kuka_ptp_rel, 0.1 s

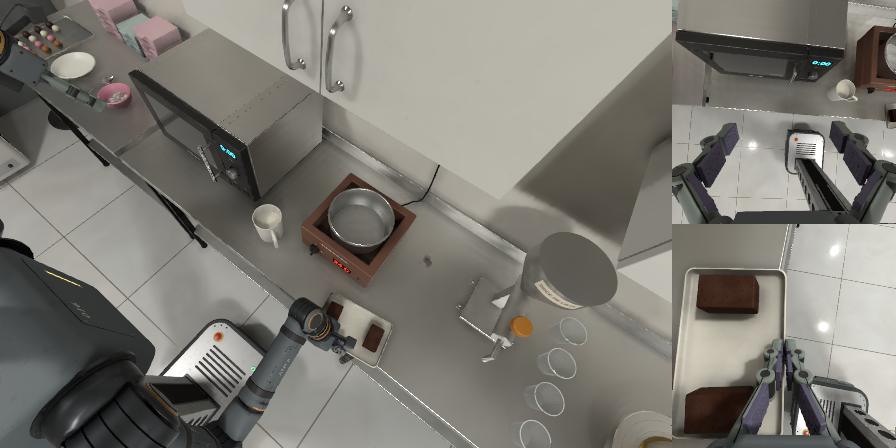R joints -11 14 113 -16 -97 81, 384 -378 908, 8 -49 -87, -99 -16 0, 2. L joints 40 102 126 110 -94 -137, 387 338 1376, 43 -3 -90, 10 -99 7, 106. Torso joints 841. Camera 262 -368 1860, 40 23 -89, 60 -79 7

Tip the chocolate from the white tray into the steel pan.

R: PTP_REL {A1 0.57, A2 -1.85, A3 -0.36, A4 -1.83, A5 -0.87, A6 0.62}
R: GRIP(0.0)
L: PTP_REL {A1 -0.05, A2 0.15, A3 0.01, A4 0.09, A5 0.13, A6 -0.03}
